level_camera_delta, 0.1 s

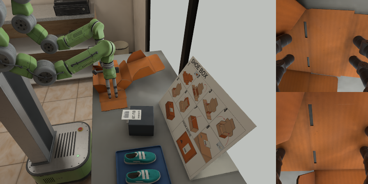R -168 643 832, 1 100 0, -20 0 98, 126, tips 18 -73 146, 18 73 146, -18 72 146, -18 -72 147. L -237 621 1056, 10 99 -12, -20 14 97, 92, tips 18 55 146, 18 -54 146, -18 -55 147, -18 55 146. Base. Camera 658, -1 63 78, 100 2 0

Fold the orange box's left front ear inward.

R498516499500500501489t499509502i500496502m500498501r500504502 L488503473497500499502t500500500i500499500m500500500r500500500 B500500500
